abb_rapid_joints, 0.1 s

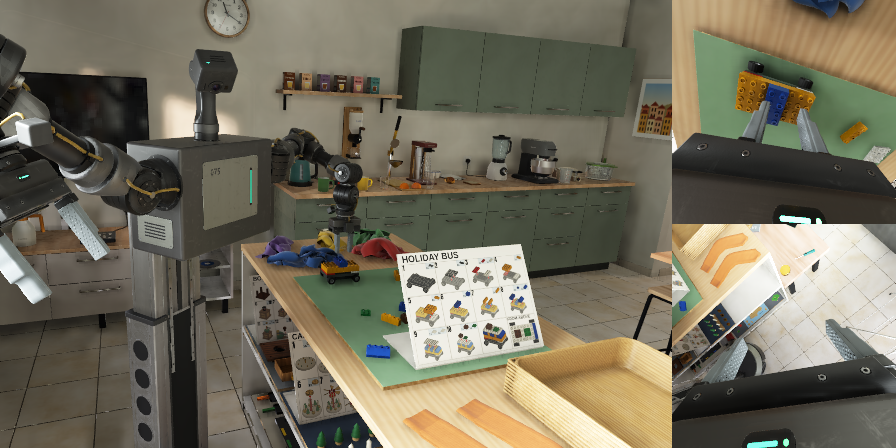R joints -6 123 1 66 -64 55 68, 456 -673 491, 49 27 -83, 40 -91 -6, 110. L joints 78 115 -100 123 -69 -7 61, 159 601 124, 0 0 -100, 59 81 0, 39. Torso joints 836. Base. Camera 975 -1013 702, -45 85 -26, 88 48 5
T_ROB_R: MoveAbsJ [-5.8,122.6,1.0,66.5,-63.9,54.6,67.9], vmax, fine, tool0;
T_ROB_R: g_MoveTo 110.0;
T_ROB_L: MoveAbsJ [77.8,114.7,-99.9,123.3,-69.4,-6.9,60.6], vmax, fine, tool0;
T_ROB_L: g_MoveTo 39.4;
Set_torso [835.6];
Set_base [0.0,0.0,0.0];

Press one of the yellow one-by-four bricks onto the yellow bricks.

T_ROB_R: MoveAbsJ [-5.7,122.1,1.0,66.9,-63.8,54.0,68.0], vmax, fine, tool0;
T_ROB_L: MoveAbsJ [75.7,110.9,-97.0,118.9,-70.0,-5.0,68.0], vmax, fine, tool0;
T_ROB_L: g_MoveTo 75.4;
Set_torso [838.0];
Set_base [-0.1,0.0,0.0];
